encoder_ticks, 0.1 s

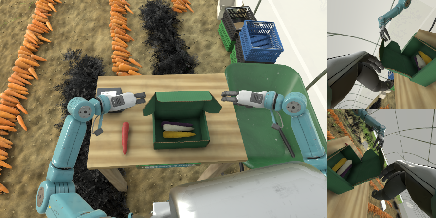R joints 31 42 -12 111 86 -63 -55, 501 -190 241, 48 31 -82, 15 89 42, 42, tips 15 18 125, 21 75 125, 4 75 125. L joints 33 42 -13 108 89 -64 -58, 506 189 241, 47 -33 -82, -12 89 -43, 41, tips 15 -19 124, 21 -75 125, 4 -75 125. Torso joints 380. Base. Camera 76 132 929, 50 -6 -86, -6 -100 4
2403,2527,1910,3310,3025,1327,1424,42,15,18,125,21,75,125,4,75,125,2424,2522,1898,3276,3056,1318,1391,41,15,-19,124,21,-75,125,4,-75,125,380,0,0,2048

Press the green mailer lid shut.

2480,2520,1873,3249,2992,1280,1633,42,15,19,125,21,76,125,4,75,126,2503,2518,1856,3217,3019,1273,1606,42,16,-19,124,21,-75,125,4,-75,125,380,0,0,2048
